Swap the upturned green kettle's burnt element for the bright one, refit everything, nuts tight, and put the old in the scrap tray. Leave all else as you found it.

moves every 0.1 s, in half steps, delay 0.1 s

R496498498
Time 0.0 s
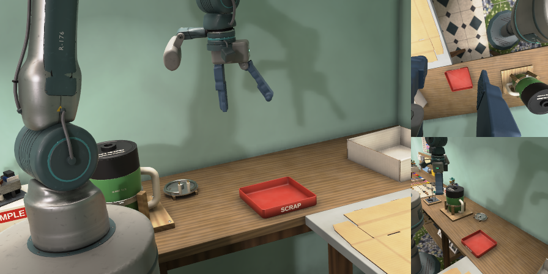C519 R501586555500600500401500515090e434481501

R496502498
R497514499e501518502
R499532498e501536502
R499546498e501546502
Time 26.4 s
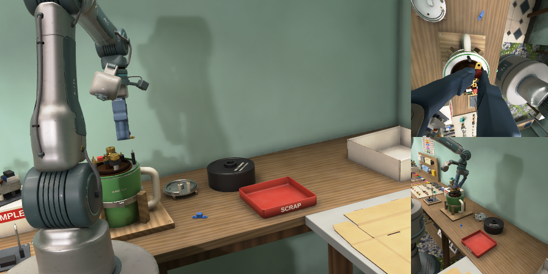C519 R433610593501596473506473404011e422508525

R630546511499570498500
R623564512499572498500
R615576513501572497500
R602592512501570497500
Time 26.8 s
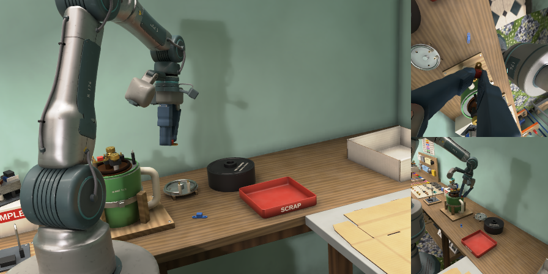C519 R460620596487596475460472413011e437514534

R590604512501568497500
R575618510501564497500
R557624509501558497500
R536622505501546497500
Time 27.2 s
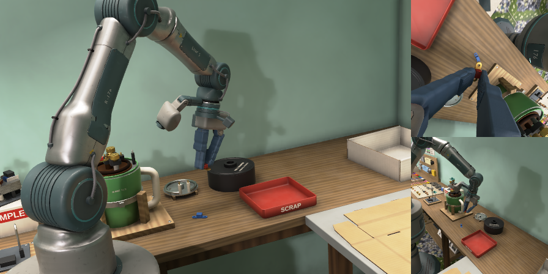C519 R480641599477596483423471443011e453525543

R520610502503536498500
R507584500503524498500
R502558499502514499500
R498538501
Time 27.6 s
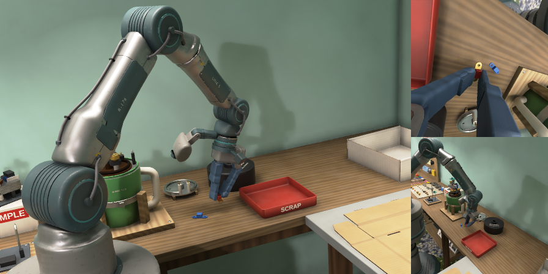C519 R486664599474596490410472466011e463536550

R497526499
R497516499
R498510497
R499508498
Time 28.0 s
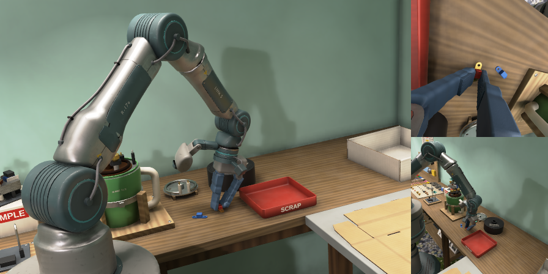C519 R486670600474596491409472468011e465540552

R499504498
hold
R497500499
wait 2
R499498498
hold
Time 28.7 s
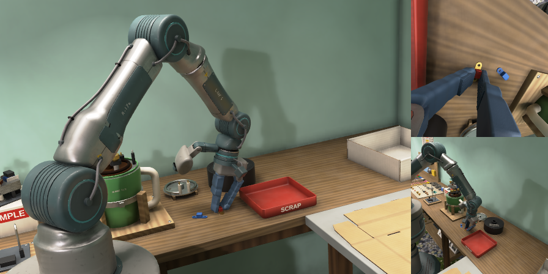C519 R487672600474596491409472468011e465540553

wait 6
R497498499500500500509
hold
R496500498
hold
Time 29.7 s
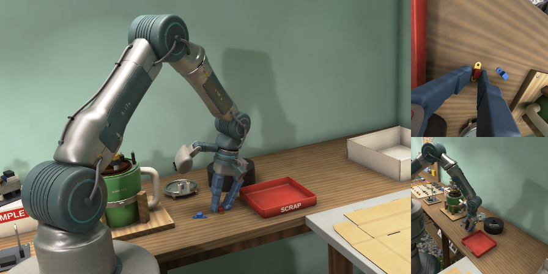C519 R486671600474596491410472468019e465540553

R499498498
R500484500
R503468501499502498500
R500448500501506497500
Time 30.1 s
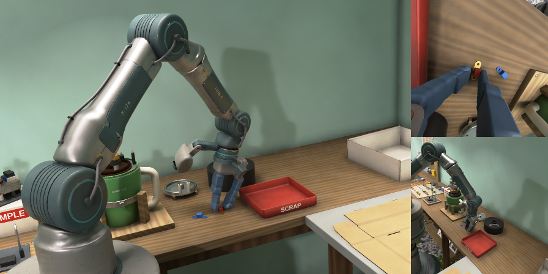C519 R487670600474596491409472468020e465540552

R492432498501512497500
R481406496500524496500
R467388492498536494500
R447378491498546494500
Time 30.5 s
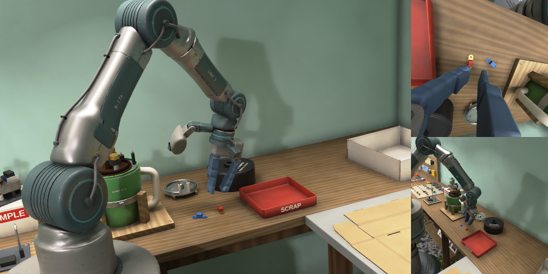C519 R485654600476597494405475480020e460531546

R430380487498554494500
R417388484500562493500
R407398483501566494500
R397408482501568497500
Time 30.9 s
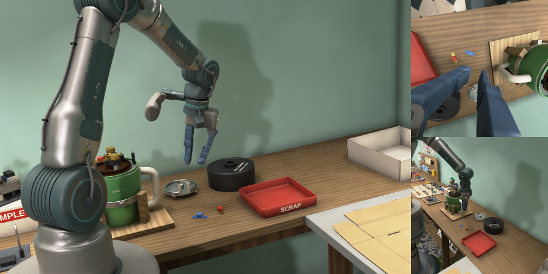C519 R470630597481598504404480520020e444514530

R388418480503570501500
R383428479504570502500
R377436478504568502500
R373448478505564504500
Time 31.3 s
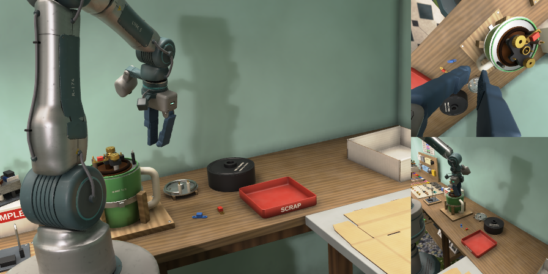C519 R446614593486598515426479564020e427504510

R369462476506558506500
R371482475507550507500
R385504478506540506500
R418528486503526505500
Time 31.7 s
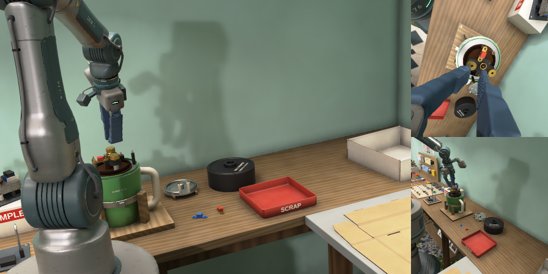C519 R420607588491597524458474587020e418501491

R452540492502516506500
R481536496
R495522496
R499510498
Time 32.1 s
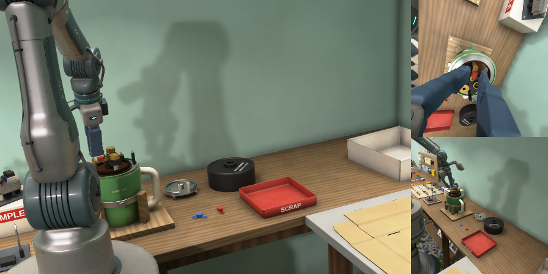C519 R411615587491596526468472591020e417501490

R499502498500500500500
hold
hold
R500506500
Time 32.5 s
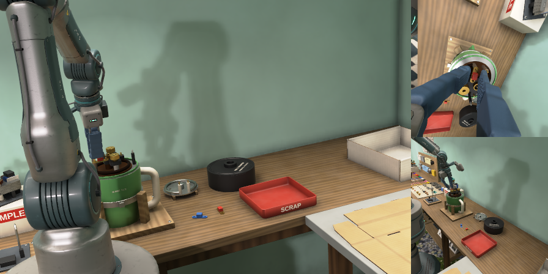C519 R411616587491596526468472591020e417501491

R502516503
R500522504
R499520506
R498516501
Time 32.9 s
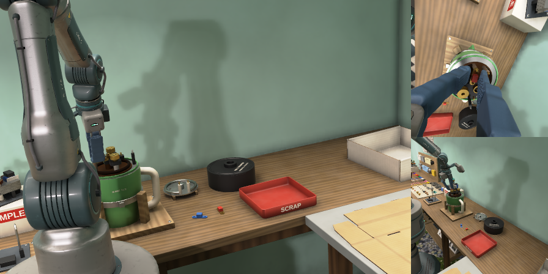C519 R411619588491596526468473591020e417501494

R499510498
hold
hold
R501498497500498500489
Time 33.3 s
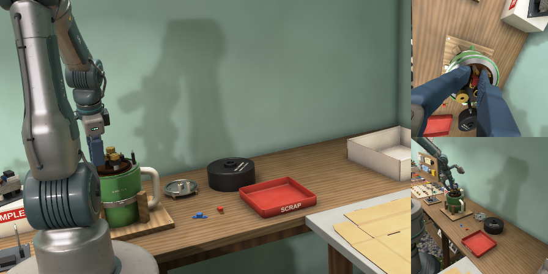C519 R410621588491596526468472591020e417501496

hold
hold
hold
R501498497500500500496
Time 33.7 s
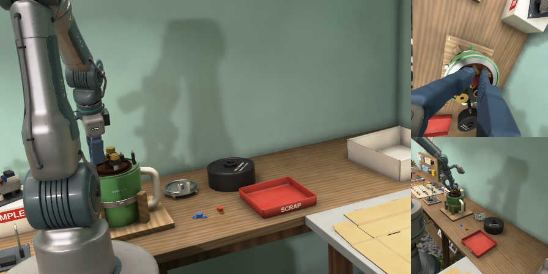C519 R410621588491596526467472590011e417501496

hold
hold
R500490500
R500480500
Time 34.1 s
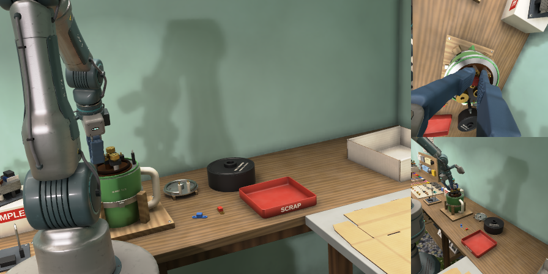C519 R410621588491596526467473590010e417501496

R501470497
R504464500
R519458507
R541458519500496500500
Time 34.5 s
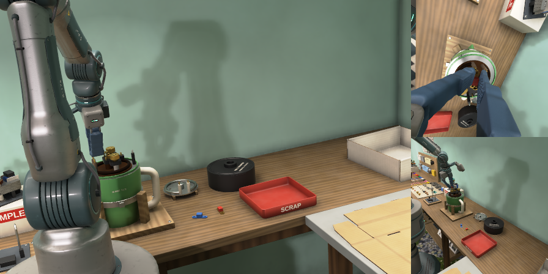C519 R411615588491596526467472590010e417501493

R576468537500492500500
R603482551500488500500
R617502559500484500500
R622518558502480499500
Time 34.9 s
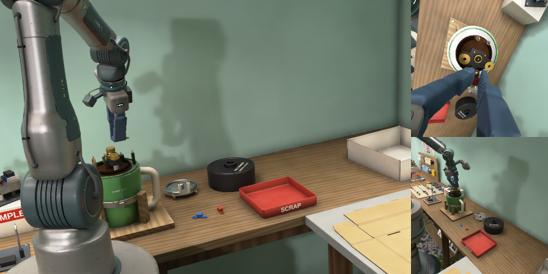C519 R428610597488596525461472588010e419501498

R619534557502478499500
R615548555502478499500
R609564552501478497500
R601578548501478497500
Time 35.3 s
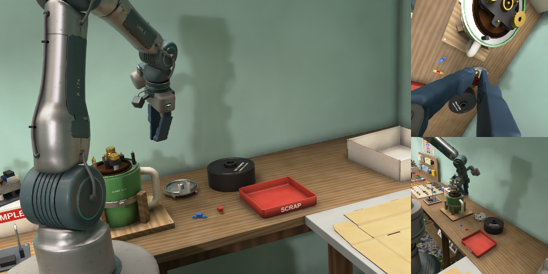C519 R453618609484596523447472580010e429506517

R588592542502478499500
R576604537502478499500
R561616530503478498500
R545624523503482498500
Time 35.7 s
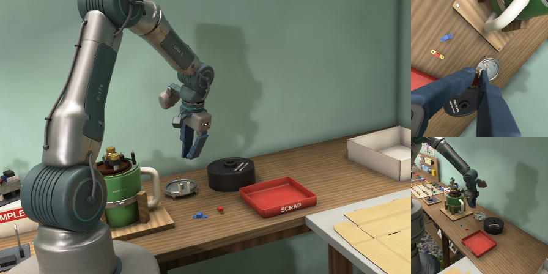C519 R471638618480596520435472570010e445518537

R529620512501486497500
R516606507501490497500
R506580501501492497500
R500554500
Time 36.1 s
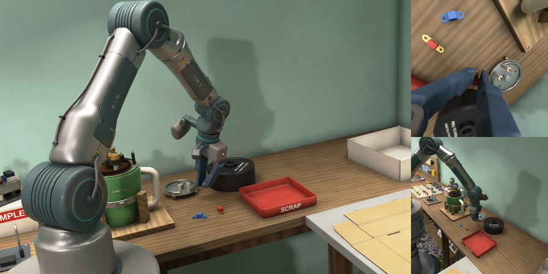C519 R477662621479596518428472563010e455532550

R497534499
R497524499
R496516498
R497512499
